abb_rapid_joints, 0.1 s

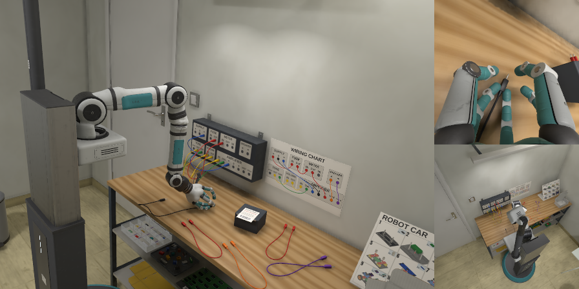R joints 14 77 106 5 -52 108, 606 -159 787, 72 -26 -64, -51 -82 -24, 47, tips 0 -37 147, 35 -11 147, 22 30 147, -12 17 150, -19 -7 150. Torso joints 844. Base. Camera -532 -1284 1688, 68 65 -34, 72 -69 9
MoveAbsJ [14.4,76.6,105.6,5.5,-52.2,108.4], vmax, fine, tool0;
g_MoveTo 46.5;
Set_thumb [0.0,-36.8,146.8];
Set_index [34.9,-11.0,146.8];
Set_middle [21.6,29.7,146.6];
Set_ring [-11.8,16.6,149.7];
Set_little [-19.0,-6.6,150.2];
Set_torso [843.7];
Set_base [0.0,0.0,0.0];

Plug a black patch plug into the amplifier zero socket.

MoveAbsJ [14.4,76.8,105.3,5.6,-52.3,108.4], vmax, fine, tool0;
g_MoveTo 38.9;
Set_index [35.1,-11.0,146.8];
Set_middle [21.6,29.8,146.5];
Set_ring [-0.8,0.6,140.7];
Set_little [-1.0,-0.6,141.2];
Set_base [-0.1,0.0,0.0];
